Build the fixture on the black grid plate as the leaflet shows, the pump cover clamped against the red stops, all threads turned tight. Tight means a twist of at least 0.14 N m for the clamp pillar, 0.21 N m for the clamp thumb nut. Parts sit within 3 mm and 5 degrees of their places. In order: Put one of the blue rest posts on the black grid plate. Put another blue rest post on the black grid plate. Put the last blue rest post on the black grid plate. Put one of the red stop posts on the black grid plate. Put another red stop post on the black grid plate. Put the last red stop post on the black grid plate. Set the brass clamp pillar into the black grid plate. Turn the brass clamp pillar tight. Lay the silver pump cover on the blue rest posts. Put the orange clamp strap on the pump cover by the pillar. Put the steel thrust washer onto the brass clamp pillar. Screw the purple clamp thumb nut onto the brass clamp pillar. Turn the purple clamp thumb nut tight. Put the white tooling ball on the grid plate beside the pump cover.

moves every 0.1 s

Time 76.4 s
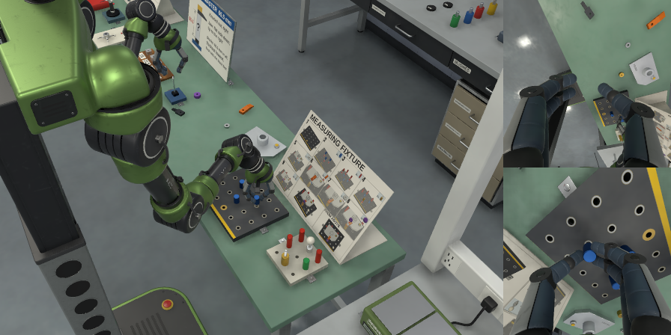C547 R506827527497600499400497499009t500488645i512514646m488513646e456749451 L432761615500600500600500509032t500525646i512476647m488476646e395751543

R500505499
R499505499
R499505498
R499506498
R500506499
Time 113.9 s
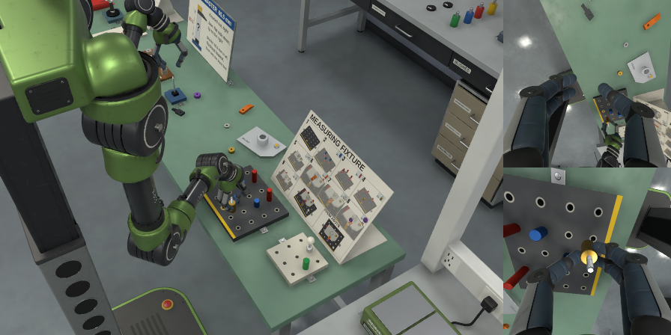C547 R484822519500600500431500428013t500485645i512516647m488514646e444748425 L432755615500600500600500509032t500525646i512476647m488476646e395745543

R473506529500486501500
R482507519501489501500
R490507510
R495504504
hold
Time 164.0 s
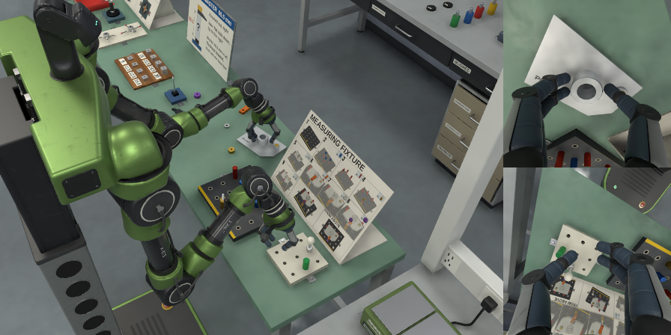C547 R520805465500600500412500547028t500477646i512522646m488522647e448796428 L512835608500600500597500475048t500533646i512468647m488468647e429779555

Lt500495500i500506500m500505500
Lt500495500i500506500m500505500
Lt500495500i500506500m500505500
Lt500495500i500506500m500505500
Lt500499500i500501499m500505500
Lm500501500
Lt500487496i500511497m500508498
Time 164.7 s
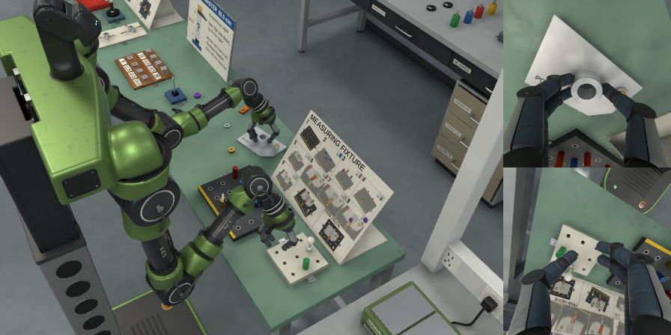C547 R520805465500600499412500547028t500477646i512522646m488522647e448796428 L512835608500600500597500475035t500527646i512474647m488475647e429779555

Lt500476491i500520494m500516495
Lt500476491i500520494m500517495
Li500520494m500516495
Lt500478492
L499496500
L499485500
L499471500
L500451499t500475490i500523492m500518493
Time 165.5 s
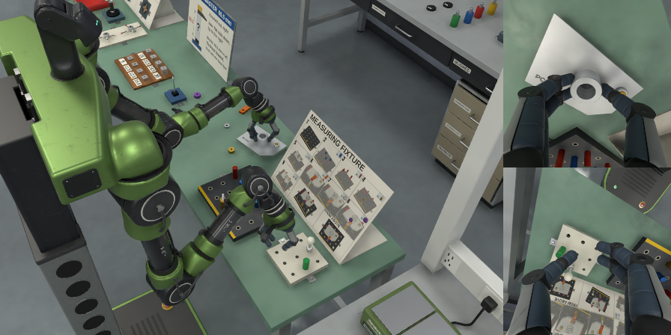C547 R520806465500600499412500547028t500477646i512522646m488522647e448796428 L512832608500600500597500475033t500525645i512475647m488476646e429779555

L500434498t500472488i500525491m500521492
L498426492t500470486i500527490m500523491
L496427484500501500500
L492438467500503500500i500528490
L489452451500505500500t500471487
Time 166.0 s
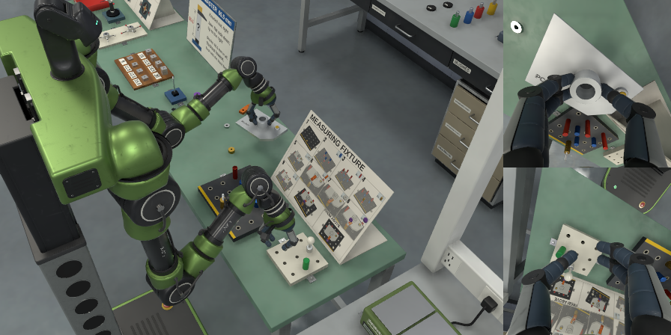C547 R520805465500600499412500547028t500477646i512522646m488522647e448796428 L511808604500600500597500474032t500524644i512475647m488476646e430778555

L485467437499507500500
L483478430499507500500
L482484426499507501500
L482487425500507501500
L482488425500507501500
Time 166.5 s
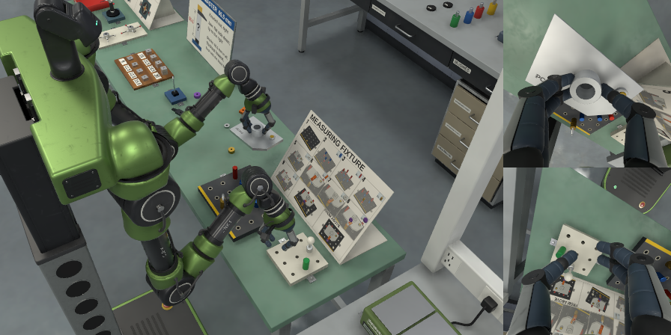C547 R520805465500600499412500547028t500477646i512522646m488522647e448796428 L506799579500600500594500466032t500524644i512475647m488476646e425785544

L482488425500507500500
L482488425499507500500
L482489425499508500500
L483494427499508501500
L484503431499508501500
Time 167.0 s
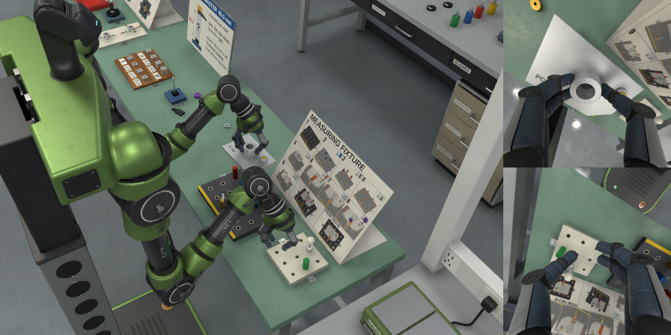C547 R520805465500600499412500547028t500477646i512522646m488522647e448796428 L499796551501600500590500457032t500524644i512475647m488476646e418790532

L487522445
L490540460
L493552477
L495555489500501500500
L497547496
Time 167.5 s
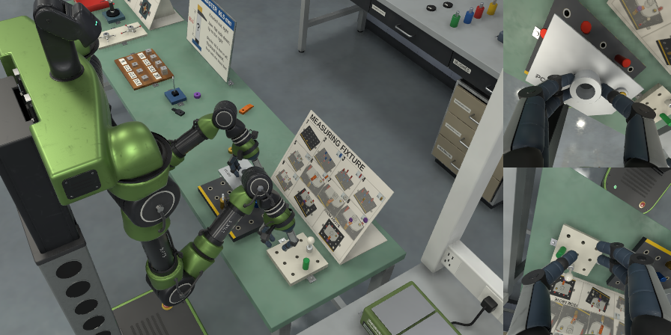C547 R520806465500600500412500547028t500477646i512522646m488522647e448796428 L496810536499600500588500453032t500524644i512475647m488476646e407794525

L498535498
L499520499500500499500
L499509499
hold
hold
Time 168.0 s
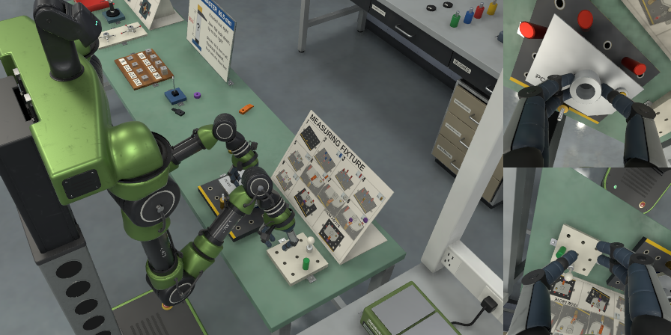C547 R520806465500600500412500547028t500477646i512522646m488522647e448796428 L496820535500600500588500453032t500524644i512475647m488476646e402795524

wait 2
L499498500
L500498502501500501500
L500499504501500502500
L501499505502500503500
L501500505
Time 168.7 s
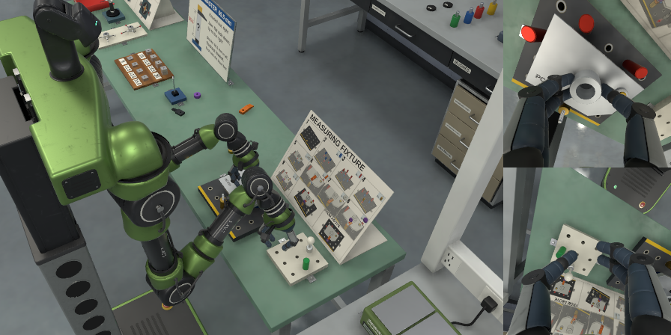C547 R520806465500600500412500547028t500477646i512522646m488522647e448796428 L496821537498600501588502453032t500524644i512475647m488476646e403795524

L501501504501499502500
L500503503501499502500
L500504502
hold
hold
